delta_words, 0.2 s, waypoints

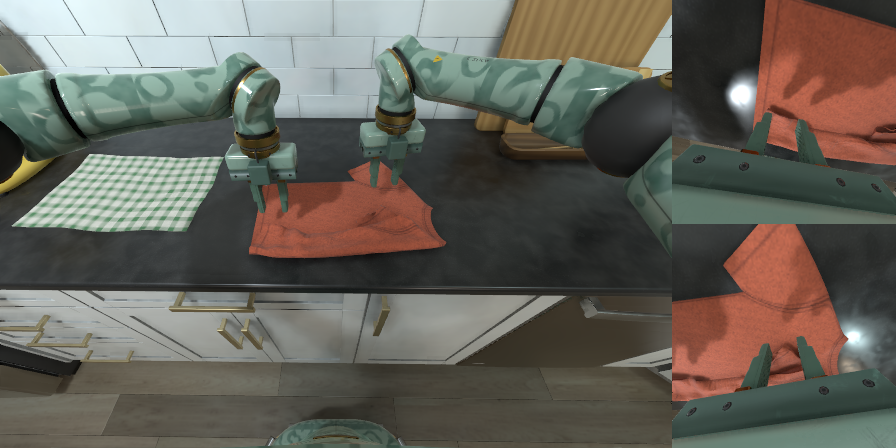R 104 358 425, 1 100 -5, 99 0 15, 36. L -124 363 352, 0 99 -12, 100 0 4, 34. Base. Head 0 50. Camera 588, 0 77 64, 100 0 0

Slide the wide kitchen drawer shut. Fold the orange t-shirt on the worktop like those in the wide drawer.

R left 5 near 10 tipaway 1 ccw 7 open 2 L right 2 down 2 near 8 tipaway 1 B499501500 E500498
